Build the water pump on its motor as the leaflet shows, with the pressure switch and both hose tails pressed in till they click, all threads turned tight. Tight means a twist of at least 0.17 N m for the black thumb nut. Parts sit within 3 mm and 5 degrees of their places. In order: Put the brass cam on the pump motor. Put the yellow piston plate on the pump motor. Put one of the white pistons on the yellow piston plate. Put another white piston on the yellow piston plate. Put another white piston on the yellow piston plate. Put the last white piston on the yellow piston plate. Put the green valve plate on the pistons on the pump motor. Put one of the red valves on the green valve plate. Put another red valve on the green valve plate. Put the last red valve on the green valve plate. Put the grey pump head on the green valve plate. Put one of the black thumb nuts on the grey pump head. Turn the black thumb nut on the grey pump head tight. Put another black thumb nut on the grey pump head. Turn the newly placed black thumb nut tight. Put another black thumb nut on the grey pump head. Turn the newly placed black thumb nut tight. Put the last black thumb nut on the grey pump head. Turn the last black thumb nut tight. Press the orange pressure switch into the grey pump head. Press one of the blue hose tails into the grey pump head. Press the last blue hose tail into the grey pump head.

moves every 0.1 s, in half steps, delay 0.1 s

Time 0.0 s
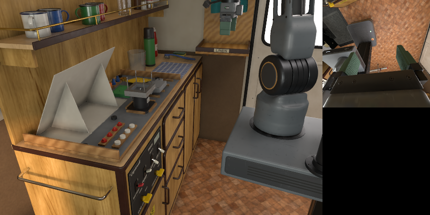C526 R567546517500600501543499590094e585481436

hold
B500500498
B500500493
B500500485
B500500477
B500500470
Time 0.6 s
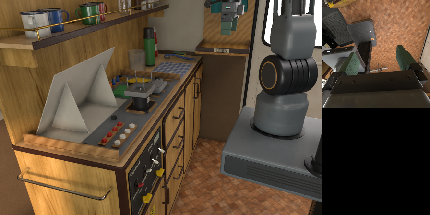C526 R569546518500600501545499590094e585481436

B500500464
R502500500 B500500458
B500500452
B500500446
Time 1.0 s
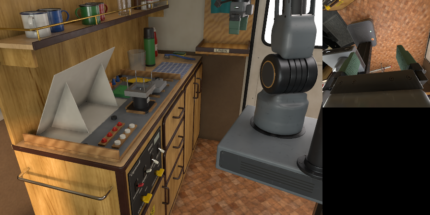C526 R580546521500600501554499584094e588481438

B500500440
B500500436
B500500431
B500500427
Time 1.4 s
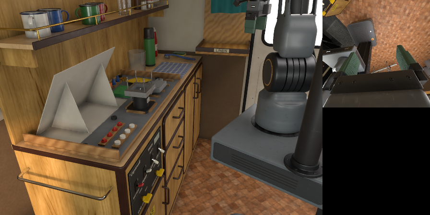C526 R599546523500600501567499574094e592481440

R502500500 B500500423
B500500420
B500500417
B500500416
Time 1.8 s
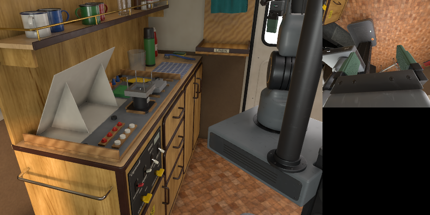C526 R623546521500600501582499557094e597481441

B500500415
B500500414
B500500413
B500500414
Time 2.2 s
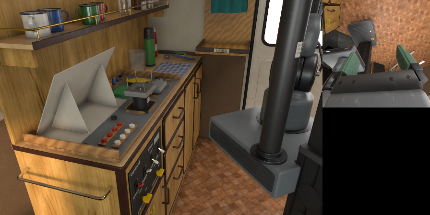C526 R649546512500600501594500534094e604481442

B500500416
B500500418
B500500420
B500500423
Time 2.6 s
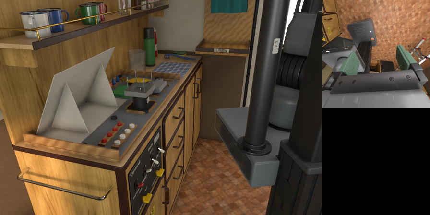C526 R672546497500600500599500510094e611481440

B500500427
B500500432
B500500437
R500500502 B500500442
